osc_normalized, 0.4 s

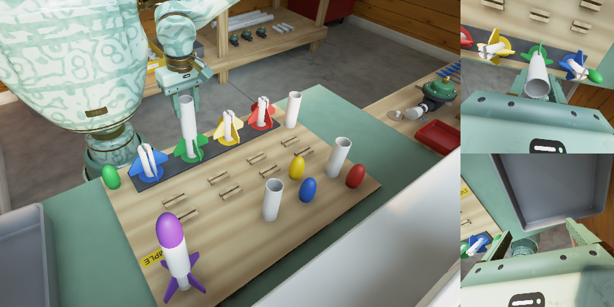R 477 -254 249, 0 0 -100, 0 -100 0, 110. L 338 218 188, 0 1 -100, 15 -99 0, 39. Base. Camera 910 68 620, -63 30 -71, 43 90 1

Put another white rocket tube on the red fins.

[0.000, 0.000, 0.000, 0.000, 0.000, 0.000, -1.00, 0.000, 0.001, 0.019, 0.006, -0.003, 0.000, -0.04, 0.000, 0.000, 0.000]
